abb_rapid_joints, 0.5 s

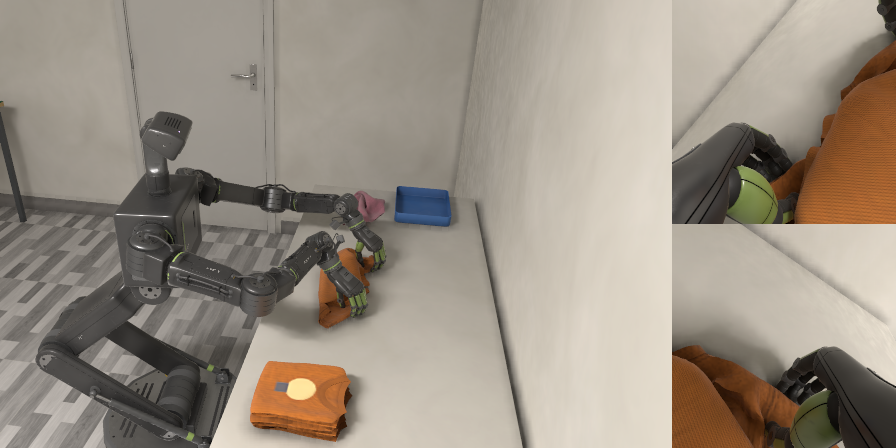R joints 80 19 -84 85 43 -92 91, 587 -83 795, 0 0 -100, 89 -46 0, 35, tips 15 23 124, 21 71 125, 4 75 125, -12 72 122, -28 74 109. L joints 66 28 -55 69 61 -66 1, 648 153 794, 0 -1 -100, -86 50 -1, 27, tips 15 -28 123, 21 -68 125, 4 -71 125, -12 -68 122, -28 -70 109. Torso joints 278. Base. Camera 519 -1486 1827, 1 88 -47, 100 1 4
T_ROB_R: MoveAbsJ [80.3,19.4,-84.4,84.6,43.4,-92.1,91.1], vmax, fine, tool0;
T_ROB_R: g_MoveTo 35.1;
T_ROB_R: Set_thumb [15.4,23.0,123.5];
T_ROB_R: Set_index [20.8,71.4,125.1];
T_ROB_R: Set_middle [4.2,74.8,125.1];
T_ROB_R: Set_ring [-12.5,71.5,121.9];
T_ROB_R: Set_little [-27.8,73.7,109.0];
T_ROB_L: MoveAbsJ [66.5,28.0,-54.5,69.1,61.1,-65.8,1.1], vmax, fine, tool0;
T_ROB_L: g_MoveTo 26.8;
T_ROB_L: Set_thumb [15.5,-27.9,123.0];
T_ROB_L: Set_index [20.9,-68.4,124.5];
T_ROB_L: Set_middle [4.1,-71.1,124.6];
T_ROB_L: Set_ring [-12.4,-68.3,121.5];
T_ROB_L: Set_little [-27.6,-70.2,109.2];
Set_torso [278.4];
Set_base [0.0,0.0,0.0];

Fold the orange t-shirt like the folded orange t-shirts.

T_ROB_R: MoveAbsJ [80.0,19.4,-84.7,84.7,43.1,-92.0,91.3], vmax, fine, tool0;
T_ROB_R: g_MoveTo 19.9;
T_ROB_R: Set_thumb [16.0,31.8,123.3];
T_ROB_R: Set_index [20.8,65.4,124.1];
T_ROB_R: Set_middle [4.2,69.4,124.8];
T_ROB_R: Set_ring [-12.5,65.9,121.9];
T_ROB_R: Set_little [-27.9,68.4,109.0];
T_ROB_L: MoveAbsJ [66.1,28.0,-54.6,69.1,61.0,-65.4,1.0], vmax, fine, tool0;
T_ROB_L: g_MoveTo 7.2;
T_ROB_L: Set_thumb [16.2,-39.5,121.0];
T_ROB_L: Set_index [21.0,-60.8,124.0];
T_ROB_L: Set_middle [4.1,-65.1,124.5];
T_ROB_L: Set_ring [-12.4,-62.6,121.5];
T_ROB_L: Set_little [-27.6,-64.5,109.2];
